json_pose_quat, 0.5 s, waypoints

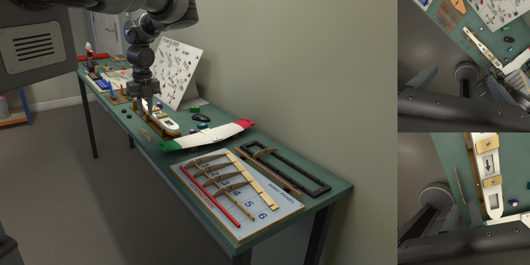R 516 -21 107, 0 0 -100, 83 -56 0, 24. L 624 202 453, 0 0 -100, 0 -100 0, 110. Base. Camera -276 -668 548, 78 42 -46, 47 -88 0
{"right": {"position": [0.516, -0.021, 0.107], "rotation": [0.001, 0.883, 0.469, -0.002], "gripper": 0.024}, "left": {"position": [0.624, 0.202, 0.453], "rotation": [0.000, -1.000, 0.000, 0.000], "gripper": 0.110}, "base": [0.000, 0.000, 0.000]}

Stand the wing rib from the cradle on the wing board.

{"right": {"position": [0.523, -0.003, 0.053], "rotation": [0.000, 0.875, 0.484, -0.002]}, "left": {"position": [0.624, 0.201, 0.453], "rotation": [0.001, -1.000, 0.000, -0.001]}, "base": [0.001, 0.000, 0.001]}
